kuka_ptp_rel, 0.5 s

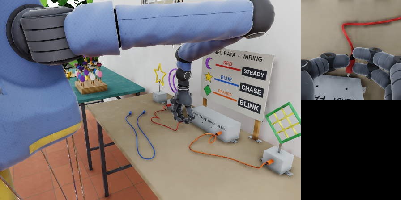R joints 97 40 -117 109 -67 -4 83, 715 -229 36, 4 -1 -100, 28 96 0, 4, tips 0 -13 157, 15 12 160, -15 14 160. Torso joints 699. Base. Camera -218 -816 562, 71 62 -34, 65 -76 -2

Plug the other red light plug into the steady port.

PTP_REL {A1 0.26, A2 -0.42, A3 -0.53, A4 -3.16, A5 0.80, A6 -0.06, A7 -4.31}
GRIP(0.0)
